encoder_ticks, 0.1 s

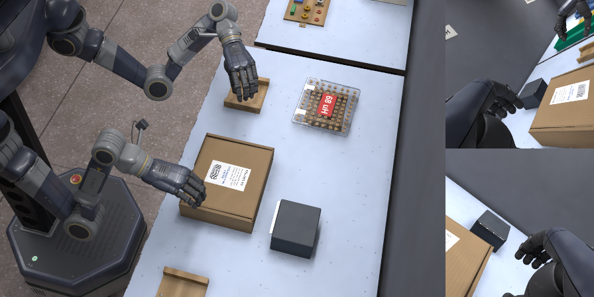R joints 6 46 -16 112 1 -98 13, 563 -160 174, 37 0 -93, 93 -1 37, 50, tips 15 14 124, 21 79 125, 4 80 125, -12 80 122, -27 82 109. L joints 10 59 19 75 52 -106 -52, 597 191 183, 26 -43 -87, -45 74 -50, 60, tips 15 -9 125, 21 -84 126, 4 -84 126, -13 -85 122, -27 -87 109. Torso joints 427. Base. Camera 842 -820 1335, -16 57 -81, 96 27 -1
2122,2576,1866,3317,2065,932,2196,50,15,14,124,21,79,125,4,80,125,-12,80,122,-27,82,109,2157,2723,2262,2898,2641,840,1453,60,15,-9,125,21,-84,126,4,-84,126,-13,-85,122,-27,-87,109,427,0,0,2048

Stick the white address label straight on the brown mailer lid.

done
